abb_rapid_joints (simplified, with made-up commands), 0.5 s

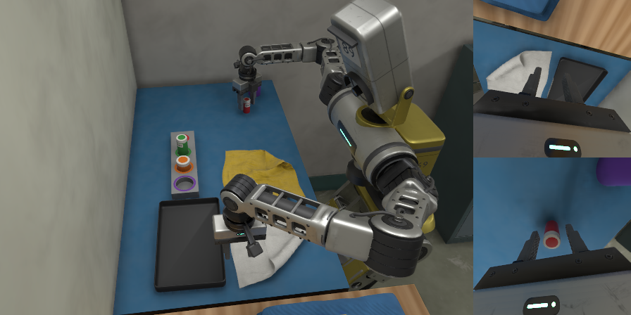R joints 103 109 -105 105 -95 89 -124, 259 -550 819, 0 0 -100, -87 -50 0, 52. L joints 127 46 -123 101 -64 79 -48, 443 220 939, 0 -5 -100, 100 -6 0, 42. Torso joints 305. Base. Camera 555 768 1724, -14 -74 -66, -98 19 0
T_ROB_R: MoveAbsJ [102.6,109.2,-104.5,104.6,-94.8,88.5,-124.0], v10, fine, tool0;
T_ROB_R: g_MoveTo 52.3;
T_ROB_L: MoveAbsJ [127.2,45.6,-123.2,100.8,-63.6,79.2,-47.9], v10, fine, tool0;
T_ROB_L: g_MoveTo 42.0;
Set_torso [304.9];
Set_base [0.0,0.0,0.0];

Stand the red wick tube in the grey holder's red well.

T_ROB_R: g_MoveTo 31.3;
Set_base [-0.2,0.0,0.0];
